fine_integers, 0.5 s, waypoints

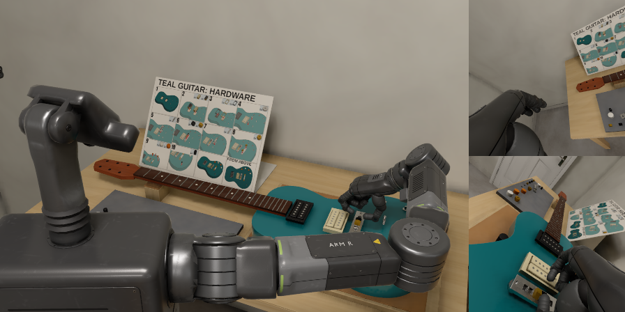R 399 -547 88, 8 11 -99, 44 89 13, 10, tips 18 29 106, 18 65 108, 7 43 74, -10 40 66, -21 39 59. L 389 268 461, 1 -1 -100, -100 0 -1, 96, tips 15 12 123, 21 -106 124, 4 -106 125, -13 -107 122, -28 -104 102. Base. Camera -529 -263 817, 86 2 -51, 1 -100 -2
39892,-54693,8849,6969,29985,1920,1042,1776,2868,10619,1762,6504,10789,664,4314,7441,-998,4027,6574,-2149,3903,5943,38853,26760,46055,22203,-22218,151,9600,1502,1199,12308,2111,-10567,12423,402,-10621,12529,-1256,-10689,12155,-2816,-10438,10222,0,0,0

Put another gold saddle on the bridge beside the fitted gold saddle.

40466,-46996,10603,6848,30019,1906,1069,1769,2863,10620,1761,6503,10783,664,4320,7457,-1001,4037,6534,-2093,3872,5962,38849,26797,46050,22198,-22213,157,9600,1502,1196,12309,2111,-10564,12424,402,-10618,12530,-1256,-10691,12154,-2816,-10436,10223,-3,1,2
